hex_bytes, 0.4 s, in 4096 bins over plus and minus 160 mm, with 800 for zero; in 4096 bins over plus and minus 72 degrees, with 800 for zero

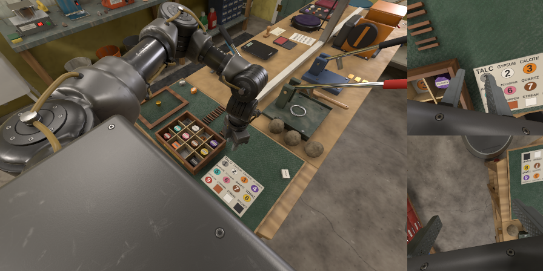R 340 271 -7, 0 100 0, -74 0 67, 110. L 113 585 366, 0 100 0, 31 0 -95, 33. Base. Head 42 55. Camera 686, 0 82 57, 100 0 0

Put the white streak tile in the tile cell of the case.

800800800800800800000BCDBBF8197F77FA419AFA800800800800800
